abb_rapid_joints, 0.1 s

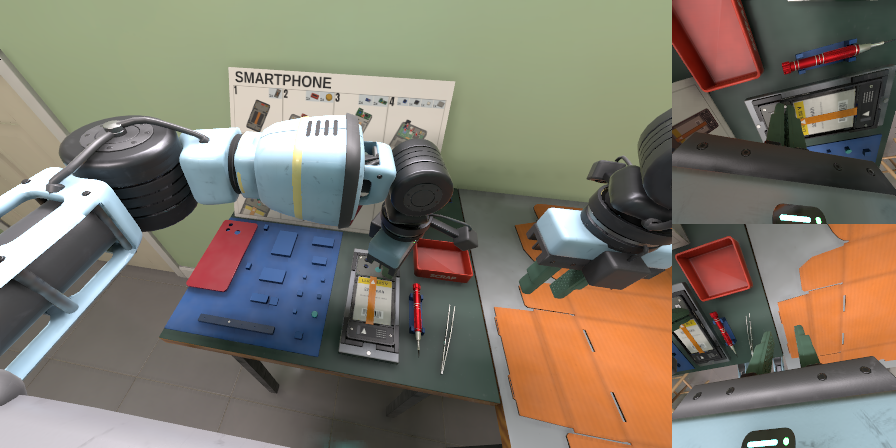R joints 149 55 -111 123 -78 82 66, 436 -242 118, 0 0 -100, -1 -100 0, 30. L joints 122 5 -94 88 88 -86 144, 485 -46 32, 0 0 -100, -88 47 0, 3. Torso joints 306. Base. Head 9 49. Camera 222 12 441, 65 10 -75, 15 -99 0
T_ROB_R: MoveAbsJ [149.2,54.6,-110.9,123.2,-77.8,82.2,66.0], vmax, fine, tool0;
T_ROB_R: g_MoveTo 29.9;
T_ROB_L: MoveAbsJ [121.9,5.4,-94.2,87.6,88.5,-85.5,144.3], vmax, fine, tool0;
T_ROB_L: g_MoveTo 2.7;
Set_torso [305.7];
Set_base [0.0,0.0,0.0];
Set_head [8.7,48.6];

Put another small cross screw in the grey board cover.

T_ROB_L: MoveAbsJ [121.7,5.4,-94.3,87.6,88.3,-85.4,144.3], vmax, fine, tool0;
T_ROB_L: g_MoveTo 4.8;
Set_base [-0.1,0.0,0.0];
